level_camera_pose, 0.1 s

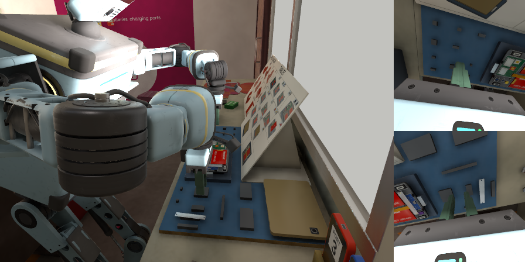R -5 393 540, 0 100 0, -19 0 -98, 23. L 64 384 959, 0 100 0, -16 0 -99, 0. Base. Camera 460, -2 40 92, 100 4 0
R499598385500600500481500402023 L516596490500600500484500401000 B500500500

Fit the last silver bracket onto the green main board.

R497601374500600500480500402023
